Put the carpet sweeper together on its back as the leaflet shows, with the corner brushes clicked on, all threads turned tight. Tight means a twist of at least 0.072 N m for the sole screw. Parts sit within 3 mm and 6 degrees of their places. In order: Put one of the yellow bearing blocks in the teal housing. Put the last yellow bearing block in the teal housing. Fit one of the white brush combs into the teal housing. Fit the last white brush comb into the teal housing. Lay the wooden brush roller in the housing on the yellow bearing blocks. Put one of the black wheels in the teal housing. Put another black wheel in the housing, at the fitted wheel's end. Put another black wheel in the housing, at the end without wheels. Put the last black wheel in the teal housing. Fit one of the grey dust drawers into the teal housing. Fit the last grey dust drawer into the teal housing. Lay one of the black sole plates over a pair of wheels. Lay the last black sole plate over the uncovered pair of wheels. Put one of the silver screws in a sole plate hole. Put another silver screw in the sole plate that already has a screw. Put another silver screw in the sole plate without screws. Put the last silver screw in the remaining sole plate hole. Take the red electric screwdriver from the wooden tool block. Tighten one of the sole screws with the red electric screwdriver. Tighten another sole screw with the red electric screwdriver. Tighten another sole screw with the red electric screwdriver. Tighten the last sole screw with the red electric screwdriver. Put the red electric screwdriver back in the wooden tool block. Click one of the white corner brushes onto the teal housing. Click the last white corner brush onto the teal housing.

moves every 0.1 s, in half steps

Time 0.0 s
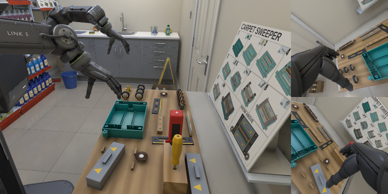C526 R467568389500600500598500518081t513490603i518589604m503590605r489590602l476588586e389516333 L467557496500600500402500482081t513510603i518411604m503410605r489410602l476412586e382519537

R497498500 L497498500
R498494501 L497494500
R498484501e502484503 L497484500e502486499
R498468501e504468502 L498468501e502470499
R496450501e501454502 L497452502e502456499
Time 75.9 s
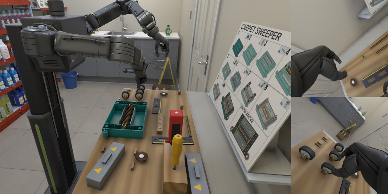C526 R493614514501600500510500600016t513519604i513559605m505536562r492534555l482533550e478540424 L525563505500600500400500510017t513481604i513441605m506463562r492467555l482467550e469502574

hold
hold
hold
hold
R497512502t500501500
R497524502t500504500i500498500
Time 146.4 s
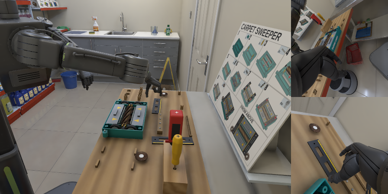C526 R515614486500600494597501523044t513501605i513578605m505537562r491534555l482534549e490551412 L417609500500600500436500577012t513478604i513443605m505463563r492466555l482467550e346534553

R530554557509560496500e457496626
R518564532507536495500e461508587
R508558511e471514552
R504538502503506498500
R500520497
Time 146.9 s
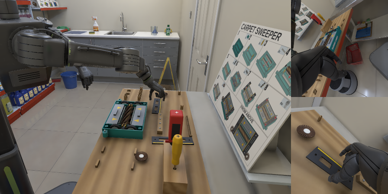C526 R520626497500600499599500487044t513501605i513578605m505537562r491534555l482534549e483552431 L417609500500600500436500577012t513478604i513443605m505463563r492466555l482467550e346534553

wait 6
R499498496
hold
hold
hold
hold
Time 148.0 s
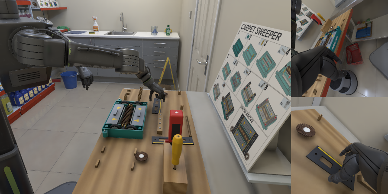C526 R520627496500600500599500487044t513501605i513578605m505537562r491534555l482534549e483552431 L417610500500600500436500577012t513478604i513443605m505463563r492466555l482467550e346534553

Rt500497500i500503500
Rt500493500i500507500
Rt500491499i500510499
Rt500492498i500508498
Rt500495499
hold
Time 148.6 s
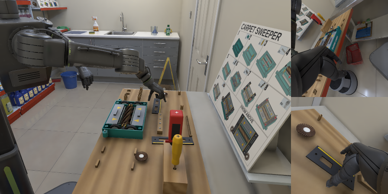C526 R520627496500600500599500487059t513490603i512586605m505537562r491534555l482534549e483552431 L417610500500600500436500577012t513478604i513443605m505463563r492466555l482467550e346534553

hold
hold
Ri500503499
hold
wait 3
R498502497t500509500i500494501l501499501
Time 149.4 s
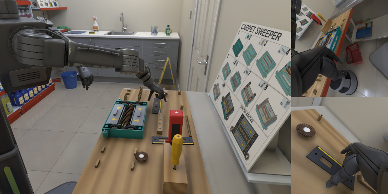C526 R520627496500600500599500487060t513490603i512589604m505537562r491534555l482534549e483552431 L417610500500600500436500577012t513478604i513443605m505463563r492466555l482467550e346534553

R498504497t500513497i500489497
R499506498t500515490i500488493
R499506498t500506494i500490489
R499506498t500504494i500498494
R498504497t500501498i500501500
